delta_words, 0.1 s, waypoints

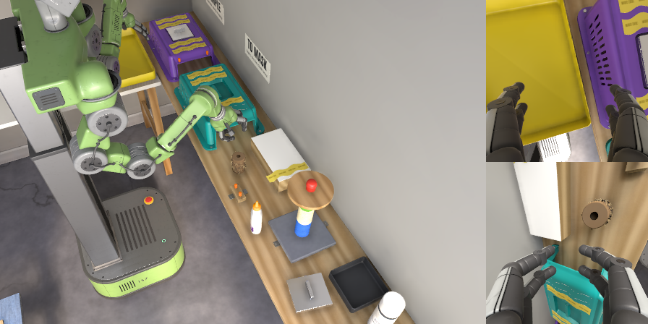R -26 1098 1090, 38 86 33, -79 49 -36, 36, tips 18 -26 147, 18 26 146, -18 26 147, -18 -26 147. L -517 1096 1685, 3 96 27, 98 -8 16, 126, tips 18 74 147, 18 -74 147, -18 -74 147, -18 74 147. Base. Camera 1256, 0 76 65, 100 0 0

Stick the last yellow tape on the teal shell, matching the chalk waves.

R right 44 down 7 near 87 tipnear 1 tipleft 1 close 1t500500500i500500500m500500500r500500500 L away 1 B500500500
